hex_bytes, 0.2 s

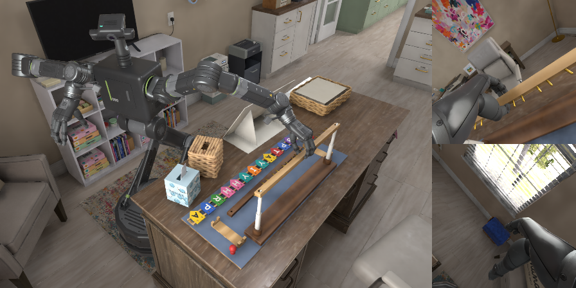R -542 689 944, 0 100 0, -43 0 -90, 96, tips 15 -12 123, 21 106 124, 4 106 125, -13 107 122, -28 104 102. L 333 803 950, 16 97 -17, -71 24 66, 20, tips 14 -35 123, 23 -70 125, 6 -71 125, -10 -43 56, -20 -38 54. Base. Camera 1838, -1 62 78, 100 1 0

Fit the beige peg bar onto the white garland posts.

8018088038008008000008008008008008008008008008008008008008008008007FD80A83B800800800F14800800800800800800800800800800800800800800800800800800
